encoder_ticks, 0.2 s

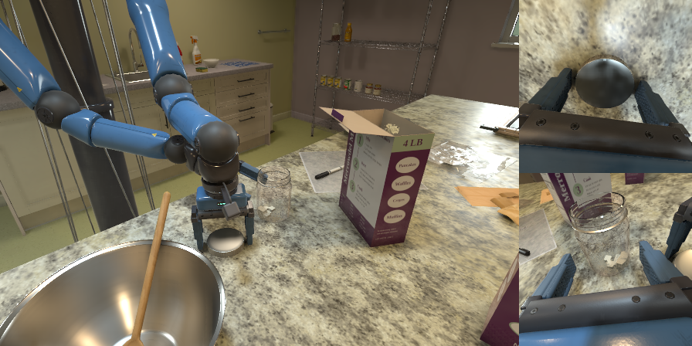R joints -53 25 53 -66 -18 -110, 548 305 64, 77 56 -31, 59 -81 0, 94. L joints -3 34 59 0 -93 160, 631 185 16, 0 0 -100, -39 -92 0, 94. Torso joints 788. Camera 1094 -1 438, -76 45 -47, 51 86 -1
1443,2338,2655,1297,1846,801,94,2011,2434,2717,2049,992,3871,94,788

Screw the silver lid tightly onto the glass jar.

1444,2338,2655,1297,1847,801,94,2012,2435,2715,2049,993,3871,54,788
